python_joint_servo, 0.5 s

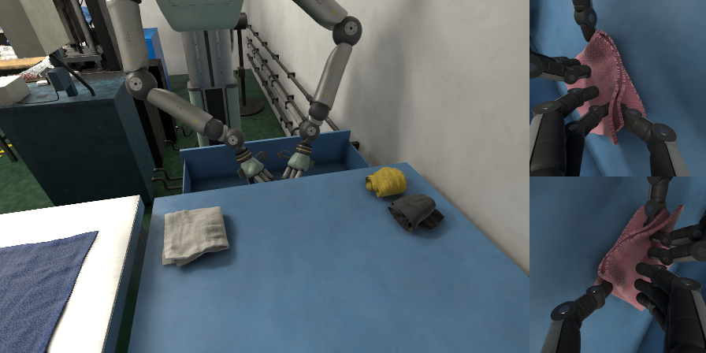R joints 23 5 -80 64 0 -36 44, 442 138 691, 43 38 -82, 62 53 57, 28, tips 0 -16 145, 23 32 147, 0 30 146, -23 32 147. L joints 39 50 -105 82 4 -8 61, 449 241 690, 43 -38 -82, -61 55 -57, 0, tips 0 6 144, 23 -33 146, 0 -12 149, -23 -32 146. Torso joints 862. Base. Camera 1197 2 1378, -77 14 -62, 20 98 -2
right.servo_j([0.395, 0.095, -1.396, 1.123, -0.002, -0.629, 0.770])
right.gripper.move(0.028)
right.move_thumb(0.000, -0.016, 0.145)
right.move_index(0.023, 0.032, 0.147)
right.move_middle(0.000, 0.030, 0.146)
right.move_ring(-0.023, 0.032, 0.147)
left.servo_j([0.680, 0.874, -1.840, 1.424, 0.074, -0.148, 1.073])
left.gripper.move(0.000)
left.move_thumb(0.000, 0.006, 0.144)
left.move_index(0.023, -0.033, 0.146)
left.move_middle(0.000, -0.012, 0.149)
left.move_ring(-0.023, -0.032, 0.146)
torso.move(0.862)
base.move(0.000, 0.000, 0.000)

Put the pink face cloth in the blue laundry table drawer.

right.gripper.move(0.031)
right.move_index(0.023, 0.033, 0.147)
right.move_middle(0.000, 0.033, 0.146)
right.move_ring(-0.023, 0.033, 0.147)
left.servo_j([0.680, 0.874, -1.840, 1.424, 0.073, -0.148, 1.073])
left.gripper.move(0.015)
left.move_thumb(0.000, 0.013, 0.145)
left.move_index(0.023, -0.033, 0.147)
left.move_middle(0.000, -0.021, 0.148)
left.move_ring(-0.023, -0.033, 0.146)
